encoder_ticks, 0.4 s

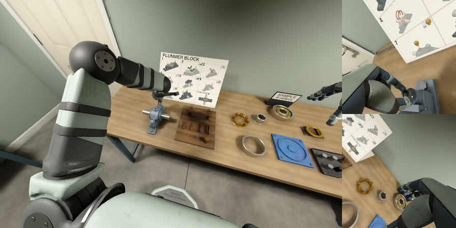R joints 169 58 47 103 80 -19 -52, 448 -357 343, 0 0 -100, 100 0 0, 81, tips 13 -10 103, 18 89 104, 3 90 105, -11 90 102. L joints 129 7 27 95 48 -1 24, 583 208 92, 0 0 -100, -81 -59 1, 6, tips 13 -25 105, 14 -50 105, 5 -38 53, -8 -36 47. Torso joints 721. Base. Head 14 52. Camera 127 17 598, 60 15 -79, 25 -97 0
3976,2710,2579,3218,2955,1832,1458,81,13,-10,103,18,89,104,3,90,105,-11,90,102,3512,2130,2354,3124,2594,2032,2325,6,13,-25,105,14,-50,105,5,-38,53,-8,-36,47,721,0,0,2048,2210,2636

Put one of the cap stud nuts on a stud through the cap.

3974,2708,2579,3215,2955,1831,1457,81,13,-10,103,18,89,104,3,90,105,-11,90,102,3556,2284,2289,3200,2299,2099,1854,0,16,-46,98,17,-31,97,5,-38,52,-8,-35,47,721,0,0,2048,2210,2636
